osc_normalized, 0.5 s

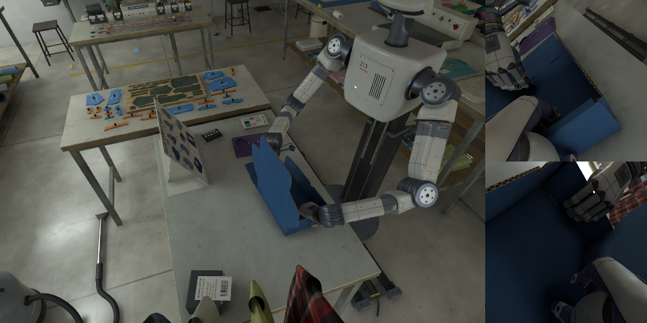R 553 -45 809, 31 -8 -95, 23 97 0, 0, tips 23 45 122, 20 56 125, 3 45 121, -12 46 119, -23 51 108. L 517 178 806, 0 0 -100, 14 99 0, 17, tips 15 -34 123, 21 -66 125, 4 -67 125, -12 -68 121, -28 -65 109. Base. Camera 1050 593 1799, -35 -61 -71, -85 52 -4

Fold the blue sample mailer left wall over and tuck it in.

[0.000, 0.000, 0.000, 0.000, 0.000, 0.000, 1.00, 0.000, 0.000, 0.000, 0.000, 0.000, 0.000, 0.000, 0.000, 0.000, 0.000, 0.000, 0.000, 0.000, 0.000, 0.000, 0.000, 0.000, 0.000, 0.000, 0.000, 0.000, 1.00, 0.001, -0.052, -0.028, 0.001, 0.038, -0.016, 0.002, 0.028, -0.009, 0.000, 0.025, -0.003, -0.001, 0.022, 0.000, 0.000, 0.000, 0.000]
